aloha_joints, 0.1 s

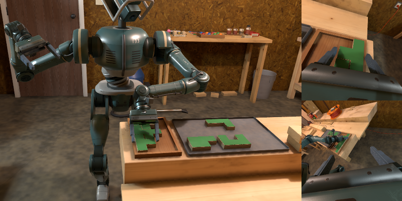R joints -4 61 53 125 -66 89 -3, 343 -338 299, 56 65 -51, 65 -73 -21, 110. L joints 69 26 -89 104 -160 79 86, 557 60 37, 77 1 -64, 1 -100 0, 87. Torso joints 303. Base. Camera 1476 -99 602, -90 17 -39, 16 99 5
[1.209, 0.456, -1.558, 1.814, -2.792, 1.380, 1.493, 0.79, -0.071, 1.068, 0.925, 2.173, -1.153, 1.559, -0.059, 1.00, 0.303, 0.000, 0.000, 0.000]

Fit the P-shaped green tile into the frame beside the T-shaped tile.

[1.216, 0.458, -1.552, 1.821, -2.782, 1.388, 1.488, 0.82, -0.071, 1.068, 0.925, 2.174, -1.153, 1.560, -0.059, 1.00, 0.303, 0.000, 0.000, 0.000]
